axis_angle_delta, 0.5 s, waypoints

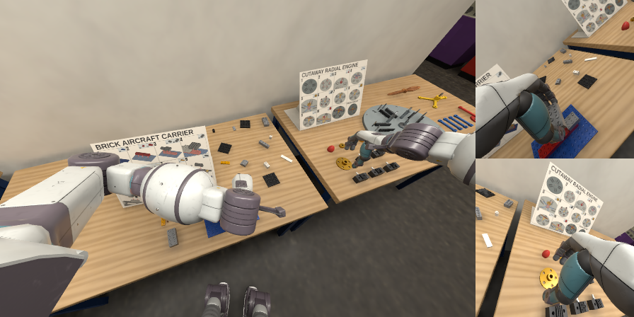R 637 -430 153, 0 0 -100, 100 0 0, 75, tips 22 10 153, 30 106 154, 6 106 154. L 391 16 140, 0 -1 -100, -98 -18 0, 57, tips 21 -18 153, 30 -96 154, 6 -97 154. Base. Camera 150 9 734, 58 7 -81, 12 -99 0

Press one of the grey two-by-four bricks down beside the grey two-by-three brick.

right position: 0.0 0.0 0.0; gripper: 7.5; thumb: 0.0 0.0 0.0; index: 0.0 0.0 0.0; middle: 0.0 -0.1 0.0
left position: -0.6 2.8 -6.9; rotation: 0.04 0.02 1.00 15.6; gripper: 4.3; thumb: 0.2 -3.0 -0.6; index: 0.0 2.0 -0.4; middle: 0.0 1.1 -0.2
base: 0.0 0.0 0.0
